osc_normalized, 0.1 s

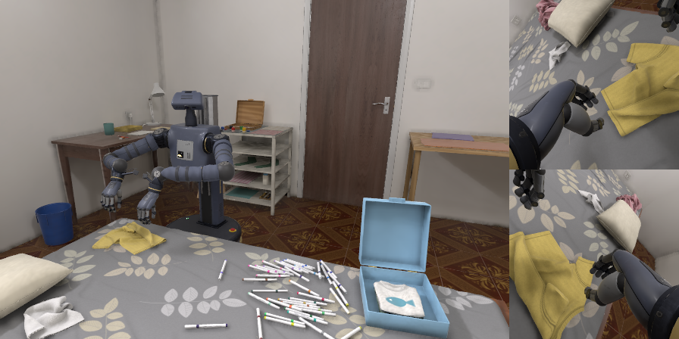R 544 -107 160, -5 0 -100, 96 27 -5, 30, tips 15 25 124, 21 70 125, 4 70 125, -12 72 121, -28 73 109. L 542 124 151, -20 0 -98, -97 17 20, 31, tips 15 -25 124, 21 -71 125, 4 -71 125, -12 -68 121, -28 -71 109. Base. Camera 1508 1233 791, -84 -46 -28, -48 88 0

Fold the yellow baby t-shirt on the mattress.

[0.059, -0.021, 0.054, -0.001, -0.005, -0.026, 0.38, 0.000, -0.025, 0.000, -0.001, 0.013, 0.001, 0.000, 0.000, 0.000, 0.000, 0.000, 0.000, 0.000, 0.000, 0.000, 0.051, -0.006, 0.051, -0.003, -0.057, 0.000, 0.36, 0.000, 0.028, 0.004, 0.000, -0.010, 0.000, -0.006, -0.009, 0.000, 0.000, 0.000, 0.000, 0.000, 0.000, 0.000, 0.000, 0.000, 0.000]
